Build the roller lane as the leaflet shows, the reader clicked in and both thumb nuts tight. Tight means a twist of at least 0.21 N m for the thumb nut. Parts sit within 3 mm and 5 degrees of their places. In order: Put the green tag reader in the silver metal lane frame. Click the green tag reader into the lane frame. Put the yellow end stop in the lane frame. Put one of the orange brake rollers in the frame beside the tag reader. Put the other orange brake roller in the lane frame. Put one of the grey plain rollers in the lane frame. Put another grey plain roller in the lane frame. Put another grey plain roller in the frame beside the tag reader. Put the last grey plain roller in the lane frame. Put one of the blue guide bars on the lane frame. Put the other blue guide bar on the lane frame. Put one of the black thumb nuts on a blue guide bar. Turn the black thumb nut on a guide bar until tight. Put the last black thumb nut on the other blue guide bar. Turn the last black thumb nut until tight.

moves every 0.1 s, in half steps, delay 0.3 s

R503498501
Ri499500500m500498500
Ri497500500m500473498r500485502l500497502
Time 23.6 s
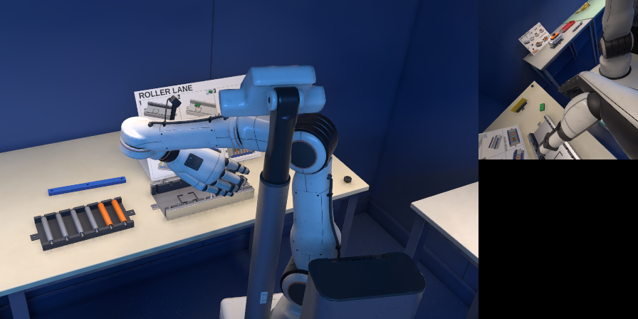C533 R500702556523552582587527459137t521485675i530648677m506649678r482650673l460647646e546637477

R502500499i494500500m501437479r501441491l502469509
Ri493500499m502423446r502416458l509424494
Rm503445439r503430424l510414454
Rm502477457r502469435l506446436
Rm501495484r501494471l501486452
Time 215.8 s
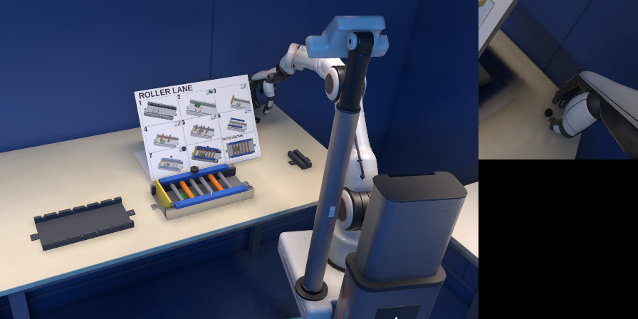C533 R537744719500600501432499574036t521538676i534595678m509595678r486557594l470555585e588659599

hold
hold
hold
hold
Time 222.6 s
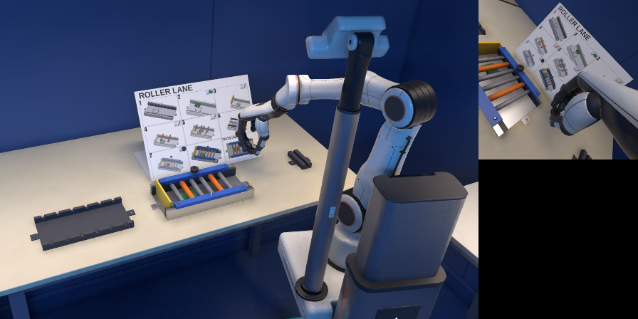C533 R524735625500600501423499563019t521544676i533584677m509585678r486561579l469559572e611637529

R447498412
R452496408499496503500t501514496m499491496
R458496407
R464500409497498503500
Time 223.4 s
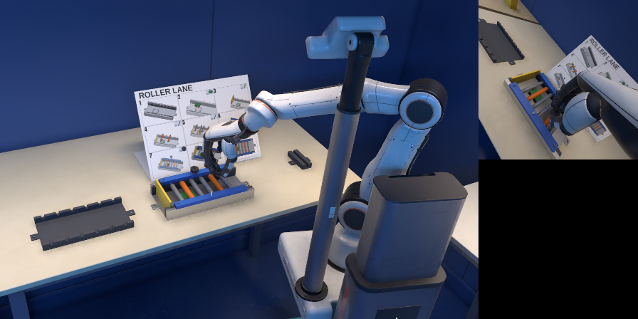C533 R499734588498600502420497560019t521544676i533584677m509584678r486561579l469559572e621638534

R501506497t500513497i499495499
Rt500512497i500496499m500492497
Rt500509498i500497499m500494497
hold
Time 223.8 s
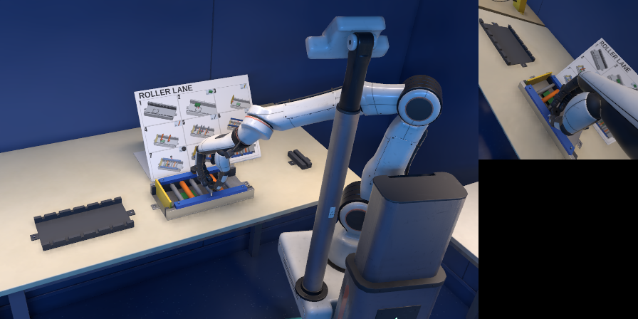C533 R496739580498600502419497559019t521544676i533584677m509584678r486561579l469559572e619638537

hold
R503498503t500510497
hold
R503500503
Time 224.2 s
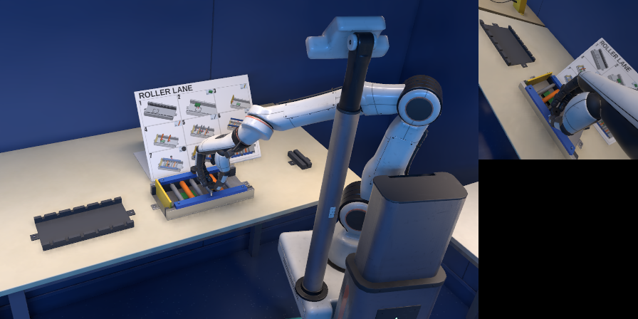C533 R496739580498600501419498559019t521544677i534584678m509585678r486561579l469559572e619638536

hold
hold
R500506500
R500514500
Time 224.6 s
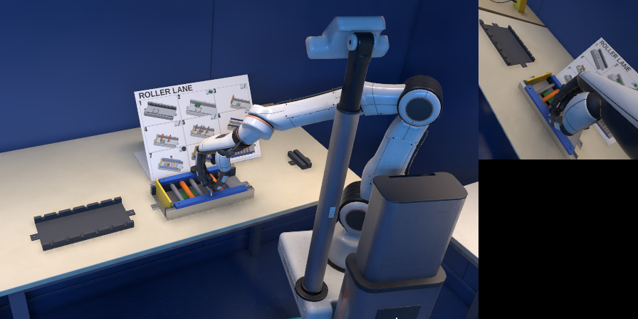C533 R496739581497600501419497559019t521544676i534584677m509585677r486561579l469559572e619638536

R500516500
R502514499
R502512499
R503510501
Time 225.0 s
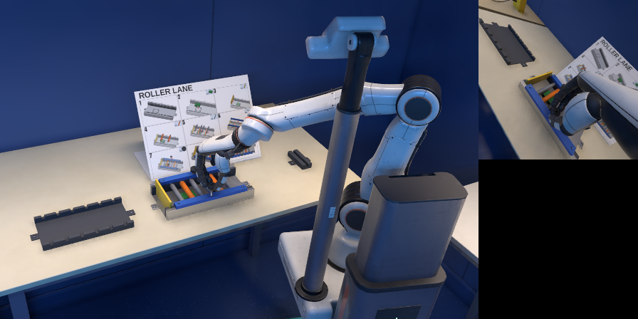C533 R496741581498600501419498559019t521544676i534584677m509585677r486561579l469559572e618638537

R501510502
R501510502
R503506501
Rt500512498m500494498
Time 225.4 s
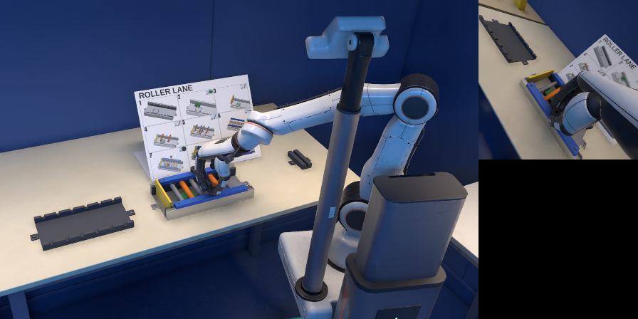C533 R496744580498600501419498559019t521544676i534584677m509585677r486561579l469559572e617637537

Rt501513497i499497499m500493498
Rt501515496i499496499
Ri499495499m499492497
hold
R503502501500504500500
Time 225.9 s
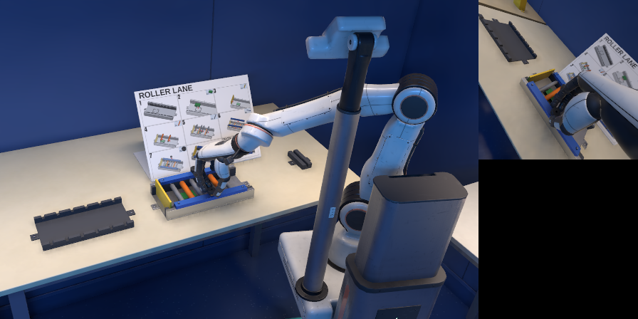C533 R496745580497600501419497559019t521544676i534584677m509584677r486561579l469559572e616637537

R503504501500518500500
R503504501500534500500
R503502501500544500500
R501502502500554500500
R501502502500564500500
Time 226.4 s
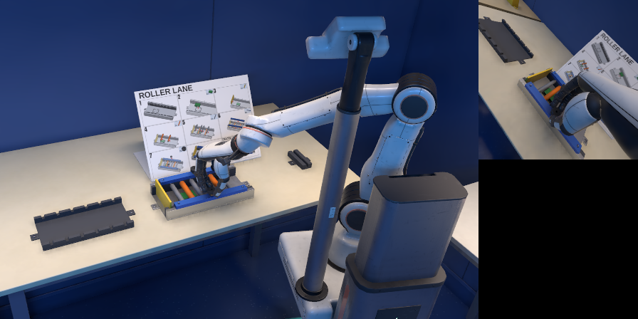C533 R496745580497600501425497566018t521544676i534583678m508584677r486561579l469559572e616637538

R501502502499570498500
R501502502497572499500
R503502501499570498500
R503502501499570498500
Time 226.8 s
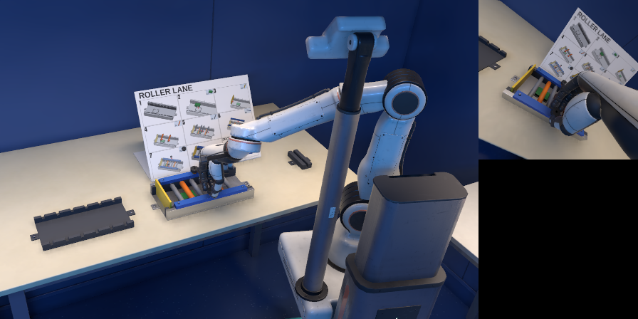C533 R496745580497600501460498592018t521544676i534583678m508584677r486561579l469559572e610636541

R500502500499570498500
R502502499497572499500
R502502499497570499500
R500502500497568499500
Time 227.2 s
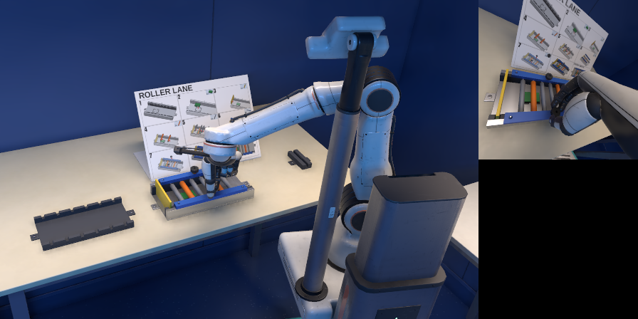C533 R496745581497600501506499600018t521544676i534583678m508584677r486561579l469559572e594636542

R500502500497546499500
hold
hold
Rt502512497m500492497
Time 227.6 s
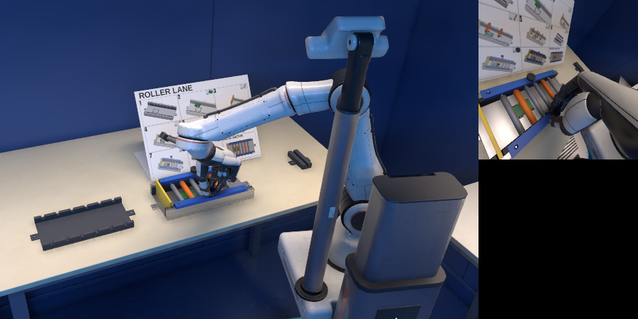C533 R496745581497600502560500580018t520545676i534583678m508585677r486561579l469559572e578640543

Rt501505499i500498499m500497499
R502502499500502500500t500499500i500501500m500501500
Rt500499500m500501500
Rt500498500i500502500m500502500
Rt500498500i500502500m500502500
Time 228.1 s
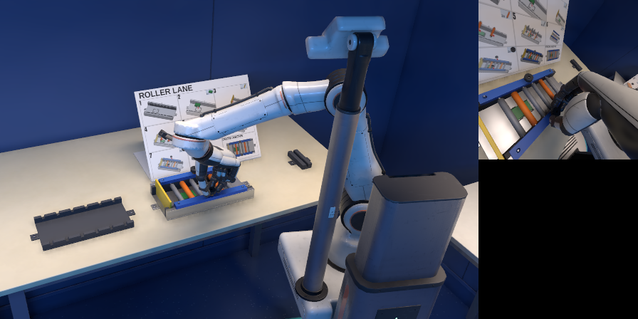C533 R496745581498600501562500579019t520544676i534584678m508585678r486561579l469559572e575640544

R502500499t500496500i500505500m500505500r500500501l500500501
Rt501491500i500513500m500512500r500499502l500499502
Rr500497509l501497507
Rt501495500r500498506l501498505
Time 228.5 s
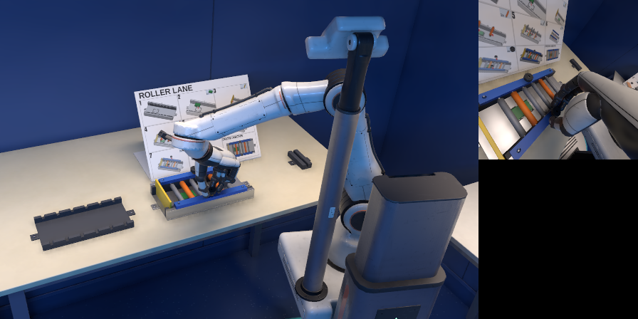C533 R496746581498600502562500578024t520542676i534586678m508588678r486561579l469559572e575640544

Rm501502500r500496506l501497505
Rr500498505l501498504
R503498501
R523500503499498498500r500500503l501500503
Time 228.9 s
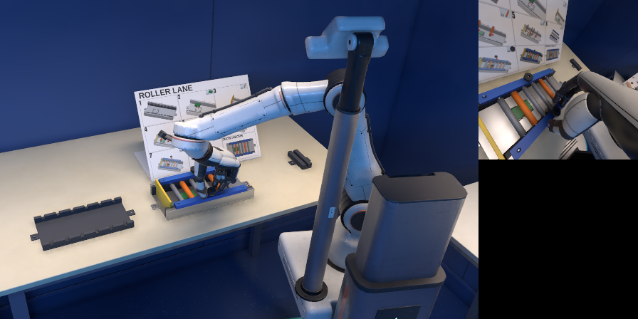C533 R496746580498600502562500578044t521534676i534598678m508599678r486558587l469556578e575640544

R548502505497498497500r500501502
R530500513r500501502l500501502
R490498522r500501502
R476500528t501502500
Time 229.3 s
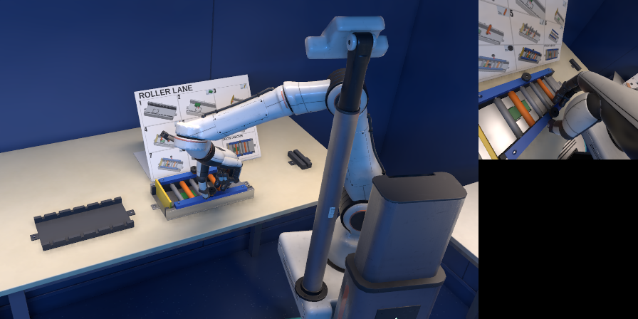C533 R499746581499600501562500579045t521533676i534599678m509599678r486556592l470554583e576640544

R482498532t505505500
R500500535t506508500
R511500534t506513499
R495500522t503517498
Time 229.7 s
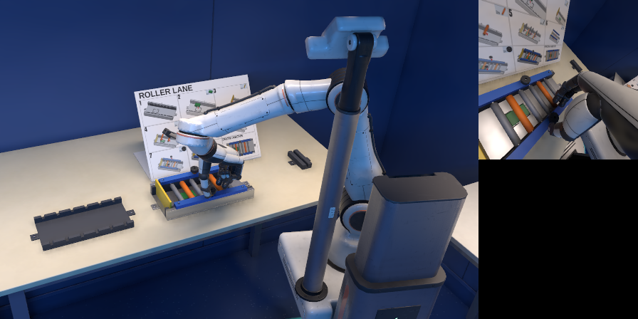C533 R498746585499600499561501579053t517526677i534599678m509599678r486557594l470555584e577640545

R467500499t498519497
R478500460t497512498
R514500424t498499500
R544498445t498494501
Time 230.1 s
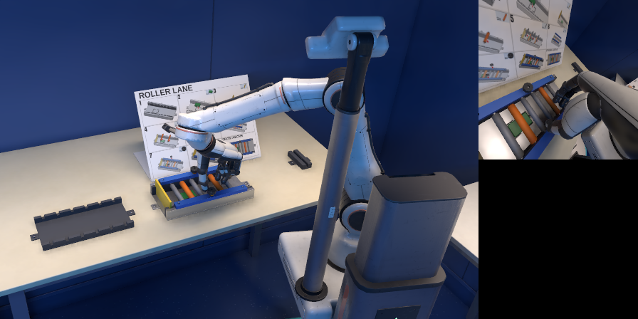C533 R496746590499600499562501578043t525535676i534599678m509599678r486557594l470555584e575640546

R552498494500500500500t497492501
R526500523t499496501
R486500528
R474500529
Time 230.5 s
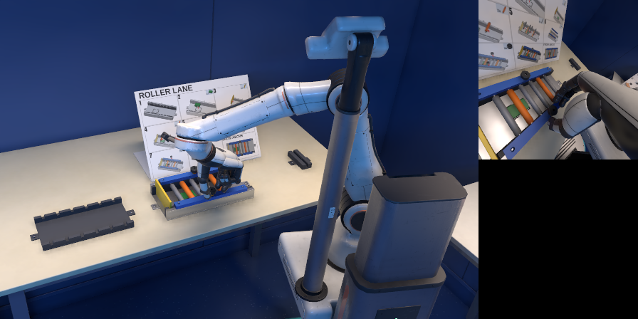C533 R500746580499600501562500579041t522537676i534599678m509599678r486557594l470555584e577640544

R482498532
R500500535t507507499
R514500536t506512499
R495500524t503515498
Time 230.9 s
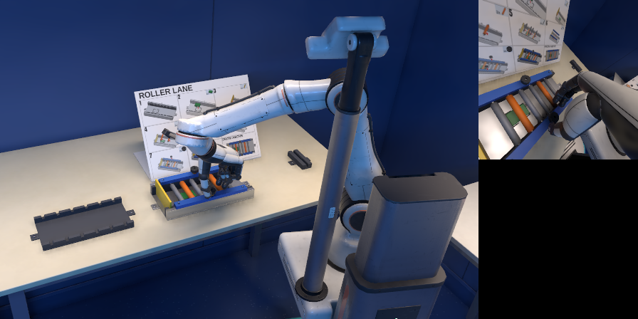C533 R499746584499600500562501579050t516528677i534599678m509599678r486557594l470555584e577640545

R468500501t498519497
R478500460t497512498
R512500424t497500500
R544498445t498494501
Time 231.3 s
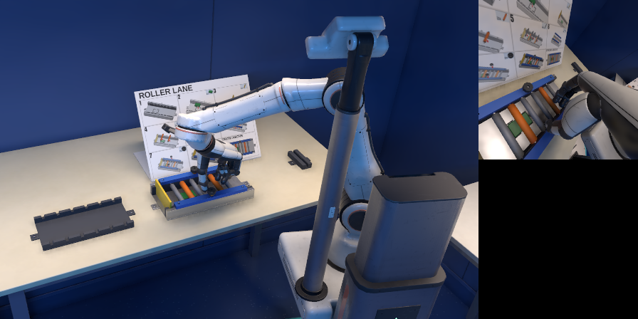C533 R496746590499600500562501578044t525534677i534599678m509599678r486557594l470555584e575640546

R552496494
R524498524t499496501
R486500528
R474500529
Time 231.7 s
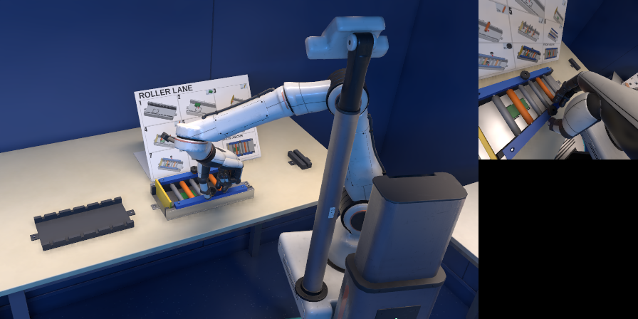C533 R500746580499600501562500579042t522536676i534599678m509599678r486557594l470555584e576640544

R482500532t506503500
R501500537t507507499
R512500536t507512499
R495500522t503515498
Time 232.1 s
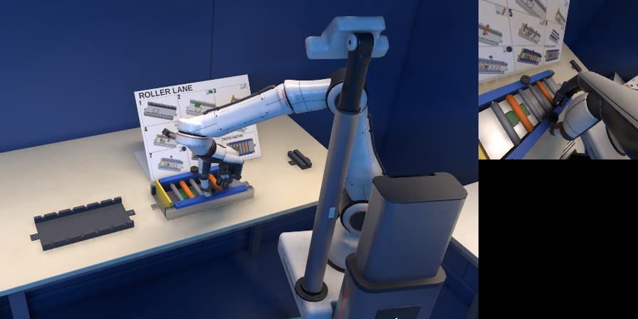C533 R498746585499600500562501579052t516526677i534599678m509599678r486557594l470555584e577640545

R468500501t499518498
R478500461t498512498
R512500424t497500500
R545498443t497495501
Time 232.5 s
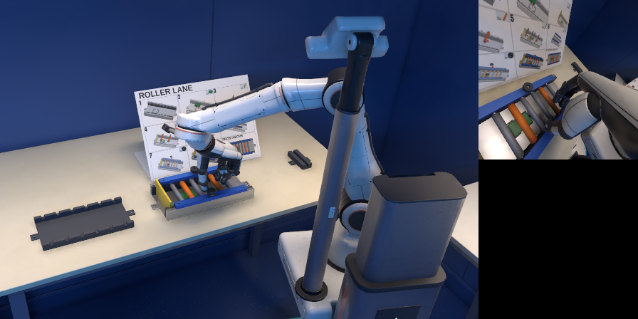C533 R496746590499600500562501578044t525534677i534599678m509599678r486557594l470555584e575640546

R550498495t498494501
R524500524
R487498530
R476498530t501500500
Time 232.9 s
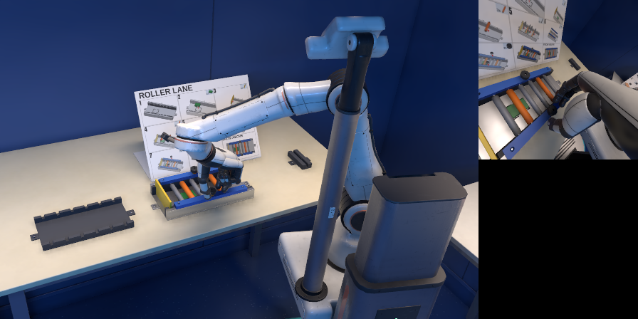C533 R498746579499600501562500579041t522537676i534599678m509599678r486557594l470555584e577640543

R482498534t505503500
R500500535t507507499
R514500536t506512499
R495500522t503516498
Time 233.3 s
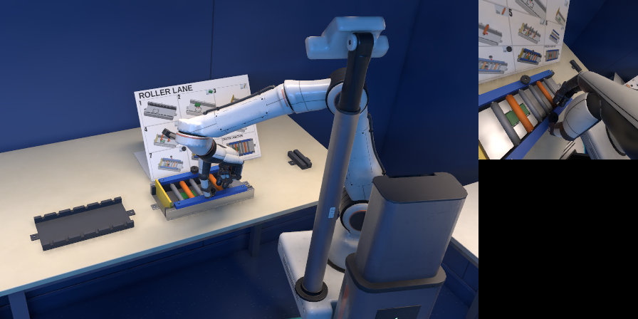C533 R499746584499600500562501579051t516527677i534599678m509599678r486557594l470555584e577640545

R466500502t498519498
R478500460t497512498
R512500424t497500500
R524498441t498495501
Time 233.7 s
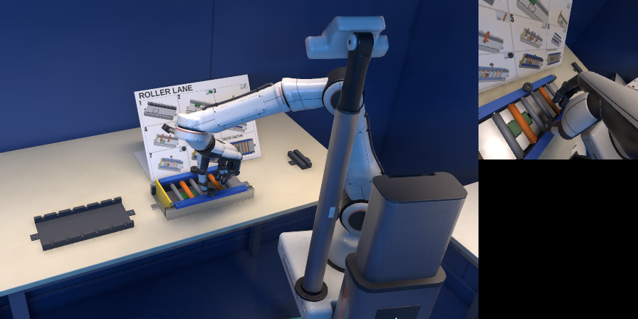C533 R497746590499600500562501578048t526530677i534599678m509599678r486557594l470555584e575640546

R509496490t498494501
R499498512
Rt500498500
hold
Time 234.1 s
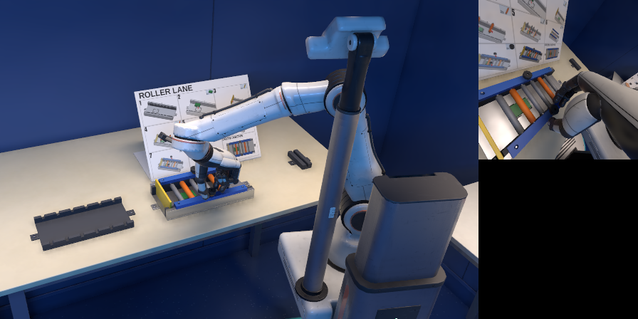C533 R497746579499600501562500579040t522538676i534599678m509599678r486557594l470555584e575640544

hold
R528500503
R547500507
R523500516
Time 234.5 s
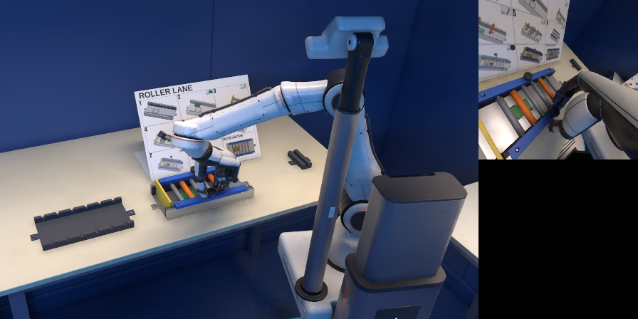C533 R496746580499600500562500579044t521534676i534599678m509599678r486557594l470555584e575640544

R485500524
R476500528
R486498533t505505500
R503500536t507509499
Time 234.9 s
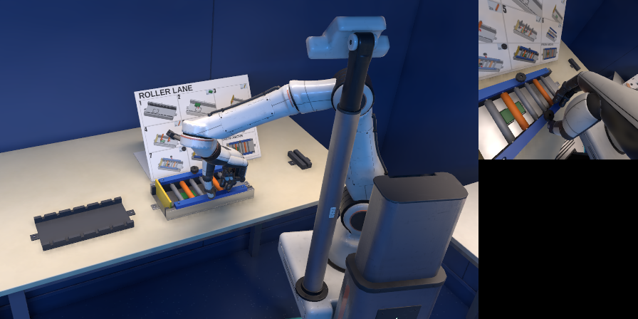C533 R501746582499600500562501579047t518531677i534599678m509599678r486557594l470555584e579639544

R511500534t506513499
R488500518t502517498
R466502493t497518498
R482500451t497508499
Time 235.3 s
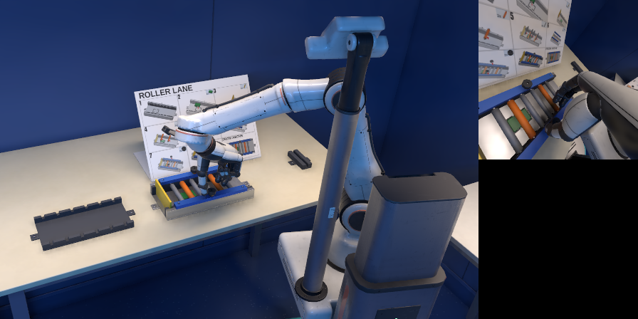C533 R498746588499600500562501579056t524522678i534599678m509599678r486557594l470555584e576640545

R521498425t497498500
R549498452t498494501
R547498503
R517498528
